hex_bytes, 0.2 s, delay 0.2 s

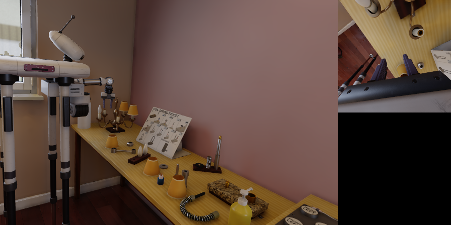R -498 362 1888, -2 100 1, 92 1 39, 45. Base. Camera 637, 2 19 98, 100 -9 0

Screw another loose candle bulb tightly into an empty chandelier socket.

6688278628177FF63D963800800800
